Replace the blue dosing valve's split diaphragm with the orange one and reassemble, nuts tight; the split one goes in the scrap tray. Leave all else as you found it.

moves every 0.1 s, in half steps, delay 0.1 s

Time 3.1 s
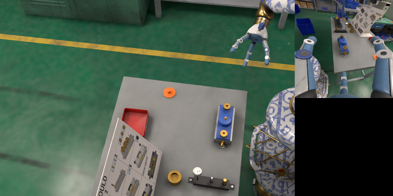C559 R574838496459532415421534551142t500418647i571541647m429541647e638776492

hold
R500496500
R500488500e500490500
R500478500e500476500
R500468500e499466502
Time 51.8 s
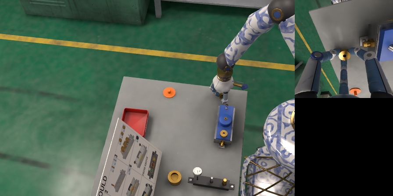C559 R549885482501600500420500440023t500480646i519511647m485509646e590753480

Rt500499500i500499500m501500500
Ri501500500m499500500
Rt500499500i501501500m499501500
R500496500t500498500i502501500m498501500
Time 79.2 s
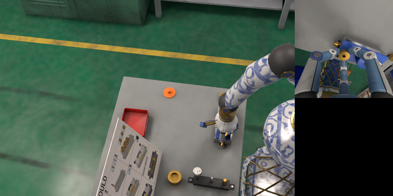C559 R545872428500600500524500597024t500480646i519510646m484509646e578736418

R502498504498388499500
R502498504498386499500
R502500504498386499500
R499500504498386499500
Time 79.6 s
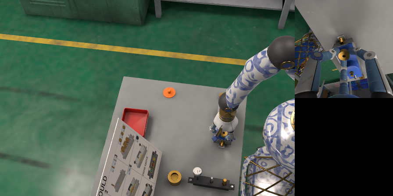C559 R545872428500600501445499583024t500479646i519510646m484509646e579735425

R499498504498386499500
R499498504498388499500
R499500504498388499500
R497500503498388499500e502504544
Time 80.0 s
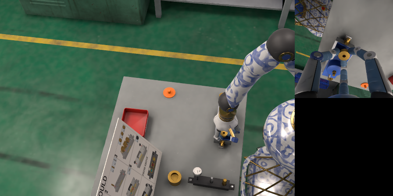C559 R545872429500600500401500515024t500480646i519510646m484509646e579736432

R497498503498386499500
R499498502498386499500
R497500500498386499500
R497500500498386499500
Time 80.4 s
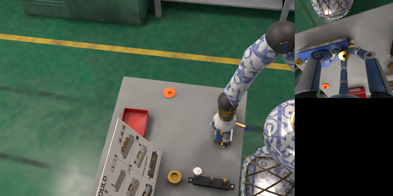C559 R544872429500600500422500437024t500480646i519510647m484509646e579737440

R498500499499388502500
R498500499499388502500
R500498500498386499500
R500498500498386499500
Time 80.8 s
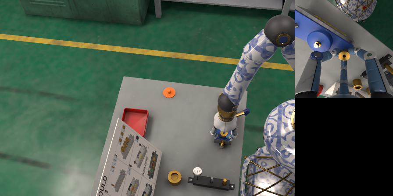C559 R544872428500600500494500400024t500480646i519510646m484509646e580738447

R501500498499386502500
R501500498499386502500
R501500498500386500500
R501498498498390499500
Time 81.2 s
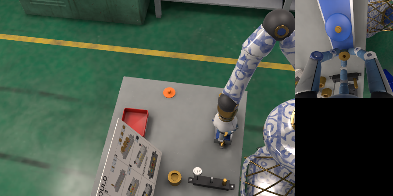C559 R544872428500600500570500429024t500480646i519511646m484509646e580741456

R504498498498408499500
R503500500499432502500
R503500500499462502500
hold
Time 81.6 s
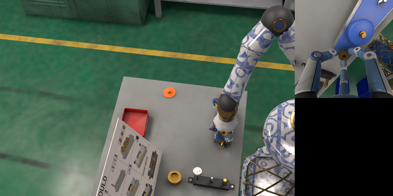C559 R545872428500600500599500488024t500480646i518510646m484509646e581745462

hold
hold
Rt500505499i494497498m505497498
R501498498t500501500i499500500m500500501
R501498498501502498500t500499500i501501500m499501500
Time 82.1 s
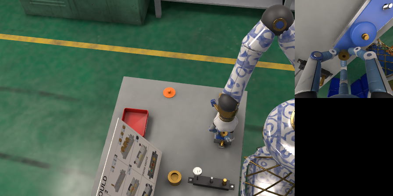C559 R545872428500600500600500494025t500479647i519510647m483509646e581745463

R500498500501506498500t500499499i501501499m499501499
R500496500500518500500t500498499i502501499m498501499e503498500
R500494500500536500500t500498500i502501500m498502500
R500494500500562500500t500493500i506504500m493505500
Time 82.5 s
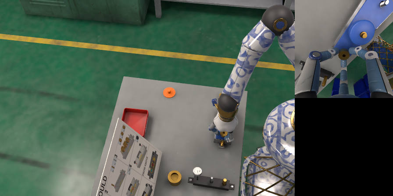C559 R545871428500600500599500485030t500477646i521512646m482510646e581745463

R497494500502584501500t500494500i504503500m493504500
R498496499502598501500
R499498502500606500500
R497498503500610500500
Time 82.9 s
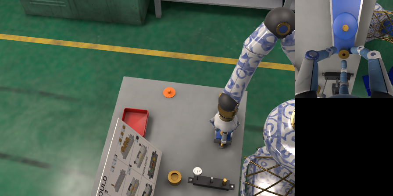C559 R545870428500600500571500430042t500471646i525514646m475514646e582741457

R497498503501610498500
R499498502501608498500
R499500502502610501500
R500500503502610501500
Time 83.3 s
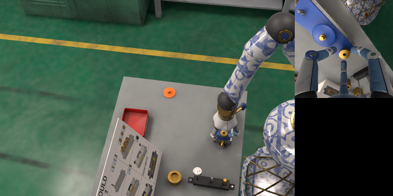C559 R544870428500600500498500400043t500471646i525515646m474514646e581738449

R502498501501610498500
R500498503501608498500
R500500503500608500500
R502500501502610501500
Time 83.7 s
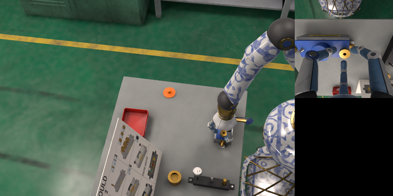C559 R544870429500600500427500432043t500471646i525515646m474514646e581736441

R502500501503610500500
R503500500501610498500
R503500500500610500500
R504498501502610501500
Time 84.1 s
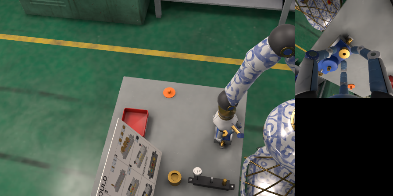C559 R544870429500600500400500507043t500471646i525515646m474514646e581735434

R503498500502608501500
R501500498502608501500
R503500500501610498500
R503500500501610498500e498500475
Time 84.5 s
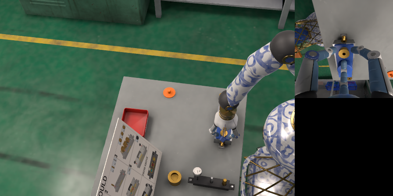C559 R545870429500600500435500576042t500471646i525515646m475514646e581734428

R501500498502610501500
R500500497502610501500
R501500496502608501500
R500500497503608500500
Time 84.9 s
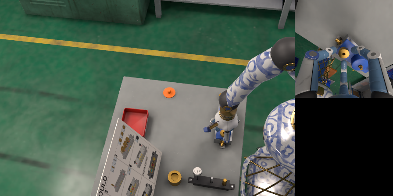C559 R545870428500600500511500599043t500471646i525515646m475514646e580734422

R500500497503610500500
R498500499502610501500
R498500499502610501500
R498502499500608500500
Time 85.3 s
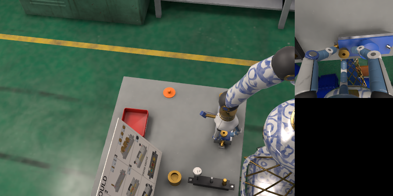C559 R545870428500600500579500561043t500471646i525515646m475514646e580735414

R498502499502608501500e496508471
R498502499503604500500
R498502499501596498500
R497506500500574500500
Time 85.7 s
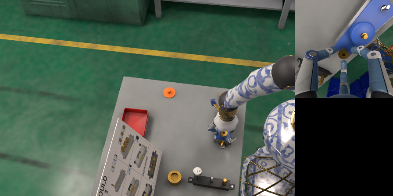C559 R545871428500600500599500488043t500471646i525515646m475514646e579737407

R499508502502550501500
R500504503502524501500
R500502500500508500500
R500500500
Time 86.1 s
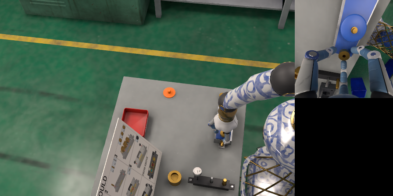C559 R544872428500600500591500458043t500471646i525515646m475514646e578739403

hold
Rt500502500i498499500m502499500
Rt500504500i496498500m504498500
Rt500504500
Rt500504500i496498500m504498500
